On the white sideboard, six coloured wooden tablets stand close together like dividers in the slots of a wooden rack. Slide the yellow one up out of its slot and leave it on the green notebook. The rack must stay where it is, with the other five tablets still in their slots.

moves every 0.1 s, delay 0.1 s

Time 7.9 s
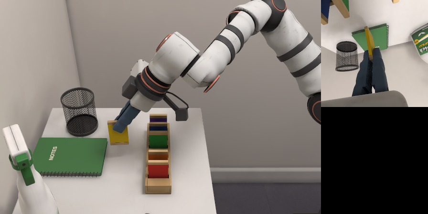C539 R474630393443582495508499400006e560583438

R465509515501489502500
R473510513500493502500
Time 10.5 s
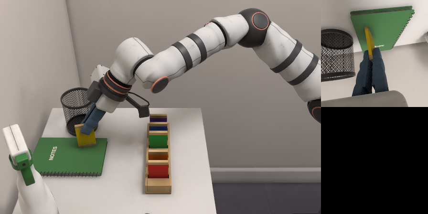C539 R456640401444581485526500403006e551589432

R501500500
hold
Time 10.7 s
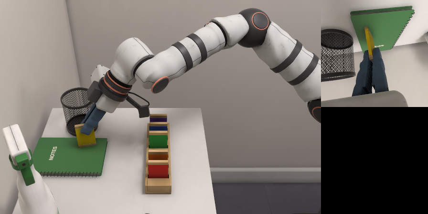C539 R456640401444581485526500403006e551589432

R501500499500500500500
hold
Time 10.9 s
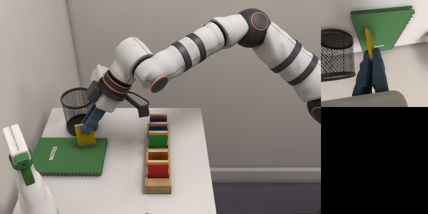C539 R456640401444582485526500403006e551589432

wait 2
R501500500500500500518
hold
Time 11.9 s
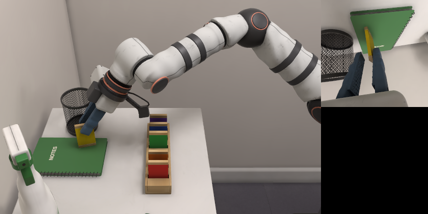C539 R456640401444582485526500403024e551589432

R504492497500500500505
R507484498
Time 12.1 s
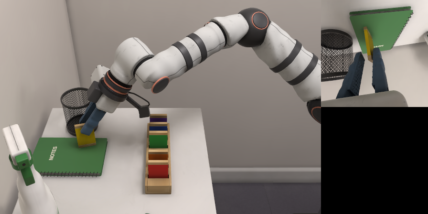C539 R456639400444582485526500403024e552589432

R509476499500500500517
R511468501
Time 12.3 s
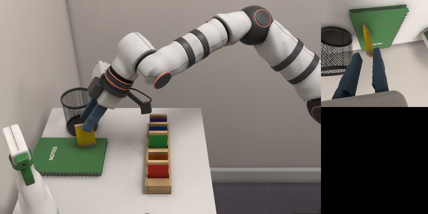C539 R457636400444582485525500403029e553588432

R512465502500500500540
R510468502500500500540
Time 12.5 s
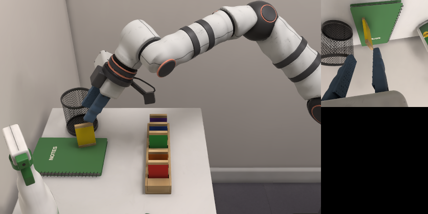C539 R460628400444581485525500403048e555585432

R508477501500500499538
R504489500
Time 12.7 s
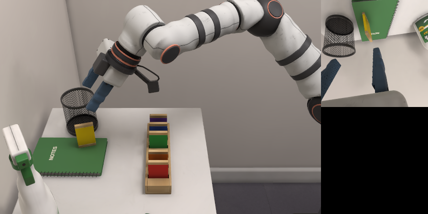C539 R461622401444581485525500403083e557582431

R501497500
hold
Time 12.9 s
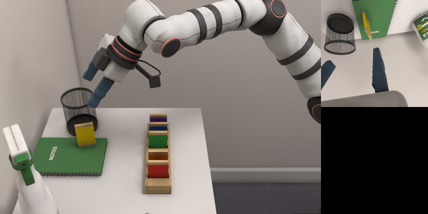C539 R462619401444582485525500403096e558581430

hold
hold
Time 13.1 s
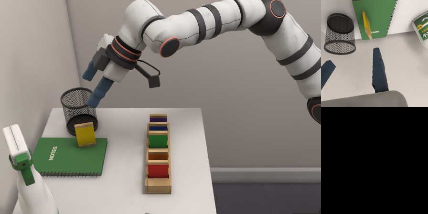C539 R462620401445582485525500403096e558581430

hold
hold
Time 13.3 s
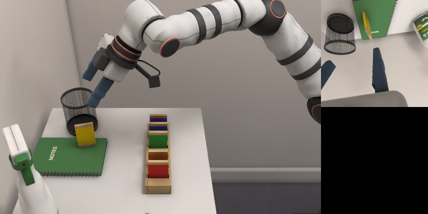C539 R462619401445582485525500403096e558581430

hold
hold
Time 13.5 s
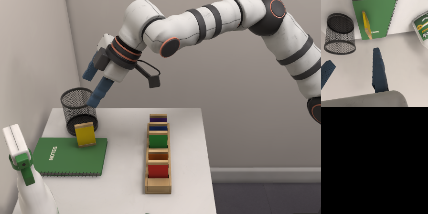C539 R462619401445582485525500403096e558581430

hold
hold
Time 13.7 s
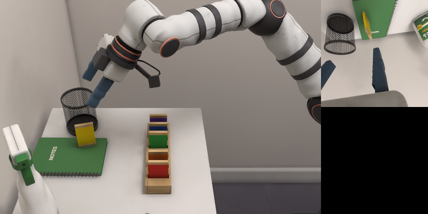C539 R462619401445582485525500403096e558581430

done
